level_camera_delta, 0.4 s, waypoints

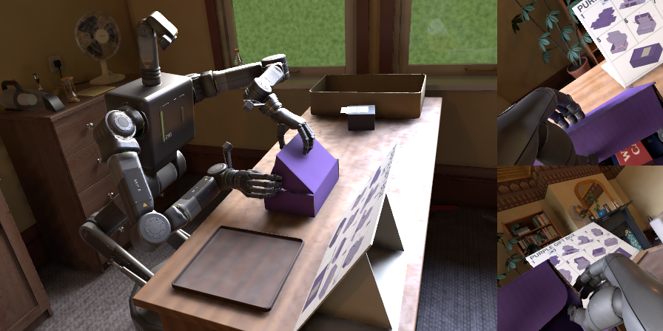R 20 556 1047, 98 9 -15, -10 -37 -92, 16, tips 15 32 124, 21 63 125, 4 62 125, -13 62 122, -27 65 109. L 89 516 1146, 9 98 -19, -87 17 46, 52, tips 15 -11 124, 21 -77 125, 4 -78 126, -12 -77 121, -27 -75 109. Base. Camera 1446, -5 43 90, 99 12 0

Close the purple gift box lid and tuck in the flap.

R460495494500500500501t500499500i500500500m500500500r500500500l500500500 L500501500500500500485t501494500i500501500m500503500r500501500l500500500 B500500500
